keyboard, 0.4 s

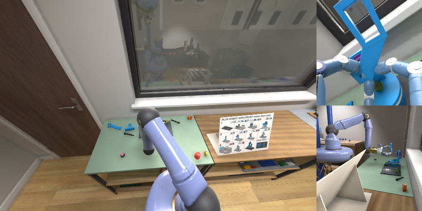R -72 667 572, -5 3 100, 42 91 -1, 26, tips 0 -24 131, 14 9 132, -19 11 132. Base. Camera 1623, 0 66 75, 100 0 0

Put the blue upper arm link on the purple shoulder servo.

> a9 f1 s5 q2 x15
